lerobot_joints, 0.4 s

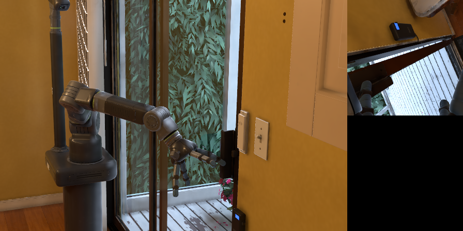R joints -64 -57 -111 74 132 -40 27, 258 -689 963, 47 -48 -74, -3 83 -56, 150, tips 0 -113 127, 115 0 129, 0 113 129, -83 -24 145. Camera -470 -2193 1585, 37 90 -24, 93 -38 1
{"j1.pos": -64.4, "j2.pos": -57.1, "j3.pos": -110.9, "j4.pos": 74.5, "j5.pos": 131.7, "j6.pos": -39.7, "j7.pos": 27.2, "grip.pos": 100, "thumb_x.pos": 0.0, "thumb_y.pos": -113.2, "thumb_z.pos": 127.0, "index_x.pos": 114.6, "index_y.pos": 0.0, "index_z.pos": 128.8, "middle_x.pos": 0.0, "middle_y.pos": 113.1, "middle_z.pos": 129.3, "ring_x.pos": -82.6, "ring_y.pos": -23.6, "ring_z.pos": 145.0}

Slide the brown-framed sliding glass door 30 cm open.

{"j1.pos": -55.3, "j2.pos": -51.5, "j3.pos": -103.2, "j4.pos": 91.0, "j5.pos": 134.6, "j6.pos": -43.0, "j7.pos": 25.1, "grip.pos": 100, "thumb_x.pos": 0.0, "thumb_y.pos": -113.9, "thumb_z.pos": 127.3, "index_x.pos": 114.6, "index_y.pos": 0.0, "index_z.pos": 129.1, "middle_x.pos": 0.0, "middle_y.pos": 113.7, "middle_z.pos": 129.0, "ring_x.pos": -139.9, "ring_y.pos": 7.4, "ring_z.pos": 93.0}
